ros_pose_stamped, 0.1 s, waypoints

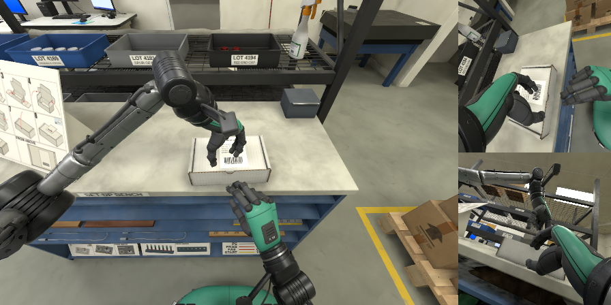R 343 -9 242, 79 53 -31, 35 2 94, 29, tips 15 25 125, 23 69 126, 7 69 125, -10 40 66, -21 39 60. L 409 11 319, -10 11 -99, -66 74 15, 50, tips 15 -15 125, 23 -79 125, 6 -80 125, -10 -40 66, -21 -40 59. Base. Head 0 42. Camera 126 0 643, 67 0 -74, 0 -100 0
right_pose: {position: {x: 0.3435, y: -0.0095, z: 0.2419}, orientation: {x: 0.447, y: 0.675, z: 0.541, w: 0.230}}
right_gripper: {position: 0.0291}
right_thumb: {thumb_x: 0.0153, thumb_y: 0.0249, thumb_z: 0.1246}
right_index: {index_x: 0.0233, index_y: 0.0689, index_z: 0.1256}
right_middle: {middle_x: 0.0067, middle_y: 0.0691, middle_z: 0.1253}
right_ring: {ring_x: -0.0097, ring_y: 0.0404, ring_z: 0.0656}
right_little: {little_x: -0.0211, little_y: 0.0388, little_z: 0.0598}
left_pose: {position: {x: 0.4093, y: 0.0115, z: 0.3187}, orientation: {x: 0.354, y: -0.932, z: -0.068, w: 0.027}}
left_gripper: {position: 0.0498}
left_thumb: {thumb_x: 0.0147, thumb_y: -0.0146, thumb_z: 0.1245}
left_index: {index_x: 0.0235, index_y: -0.0793, index_z: 0.1252}
left_middle: {middle_x: 0.0064, middle_y: -0.0795, middle_z: 0.1251}
left_ring: {ring_x: -0.0101, ring_y: -0.0404, ring_z: 0.0662}
left_little: {little_x: -0.0210, little_y: -0.0395, little_z: 0.0593}
base: {forward: 0.0000, left: 0.0000, turn_left: 0.000}
head: {pan: 0.001, tilt: 0.733}

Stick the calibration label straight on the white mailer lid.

right_pose: {position: {x: 0.3429, y: -0.0286, z: 0.2526}, orientation: {x: 0.447, y: 0.674, z: 0.541, w: 0.231}}
right_gripper: {position: 0.0480}
right_thumb: {thumb_x: 0.0153, thumb_y: 0.0137, thumb_z: 0.1245}
right_index: {index_x: 0.0232, index_y: 0.0806, index_z: 0.1256}
right_middle: {middle_x: 0.0067, middle_y: 0.0800, middle_z: 0.1253}
right_ring: {ring_x: -0.0098, ring_y: 0.0410, ring_z: 0.0651}
right_little: {little_x: -0.0209, little_y: 0.0388, little_z: 0.0598}
left_pose: {position: {x: 0.4022, y: 0.0339, z: 0.3313}, orientation: {x: 0.353, y: -0.932, z: -0.074, w: 0.027}}
left_gripper: {position: 0.0693}
left_thumb: {thumb_x: 0.0148, thumb_y: -0.0026, thumb_z: 0.1244}
left_index: {index_x: 0.0235, index_y: -0.0907, index_z: 0.1251}
left_middle: {middle_x: 0.0064, middle_y: -0.0909, middle_z: 0.1250}
left_ring: {ring_x: -0.0102, ring_y: -0.0404, ring_z: 0.0654}
left_little: {little_x: -0.0213, little_y: -0.0395, little_z: 0.0593}
base: {forward: 0.0001, left: 0.0000, turn_left: 0.000}
head: {pan: 0.004, tilt: 0.733}
